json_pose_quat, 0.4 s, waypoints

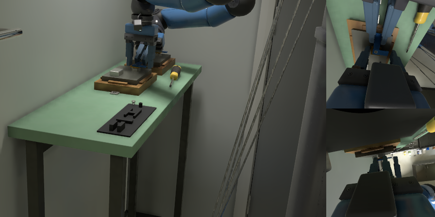R 438 -215 66, 18 85 -50, -98 20 0, 15. L 435 -165 67, 0 0 -100, -98 21 0, 60. Base. Camera 275 1188 376, 5 -95 -32, -99 -8 6
{"right": {"position": [0.438, -0.215, 0.066], "rotation": [0.388, -0.547, 0.672, 0.315], "gripper": 0.015}, "left": {"position": [0.435, -0.165, 0.067], "rotation": [0.001, -0.630, 0.777, 0.000], "gripper": 0.060}, "base": [0.000, 0.000, 0.000]}

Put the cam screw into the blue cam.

{"right": {"position": [0.439, -0.215, 0.066], "gripper": 0.010}, "left": {"position": [0.435, -0.161, 0.079], "rotation": [0.001, -0.635, 0.772, 0.000]}}
